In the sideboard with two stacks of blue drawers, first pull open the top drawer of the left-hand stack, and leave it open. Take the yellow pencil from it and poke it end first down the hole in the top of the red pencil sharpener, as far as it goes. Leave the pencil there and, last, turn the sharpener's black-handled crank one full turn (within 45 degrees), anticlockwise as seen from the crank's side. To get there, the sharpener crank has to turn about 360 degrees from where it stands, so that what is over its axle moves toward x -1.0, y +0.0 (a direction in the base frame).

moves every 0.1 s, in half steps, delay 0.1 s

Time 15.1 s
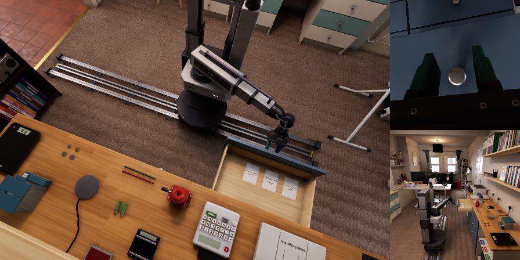C567 R611758329477576440593500464046e604720375

R500470500e500470500
R500456500e500458502
R500442500e501452504
R500438500e501452506
R500440500e501452504
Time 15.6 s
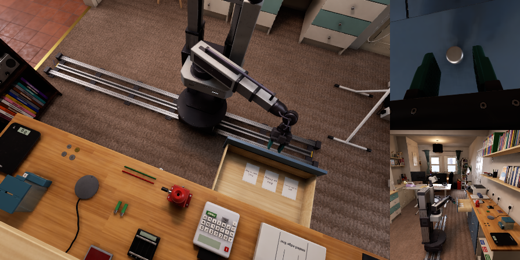C567 R611749329477576439593500464046e604713375

R500440500e500452502
R500442500e500452502
R500444500e500452500
R500444500e500452500
R498444500e500452500
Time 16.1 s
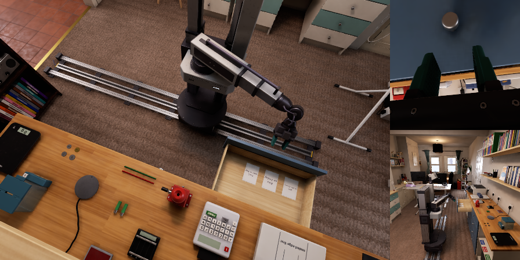C567 R611736329477575438593500464046e604700376

R500450500e498452498
R500462500e497458496
hold
hold
hold
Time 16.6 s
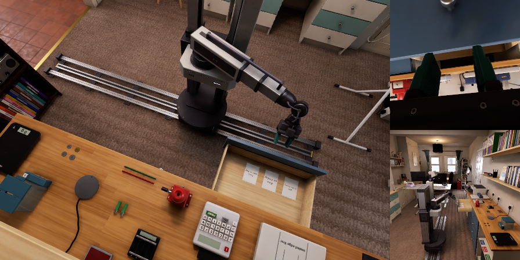C567 R611727329477576440593500464046e604690375

hold
hold
R491504479504500499486
R480508454508500499500
R470514431514500498500
R467518422518500496500
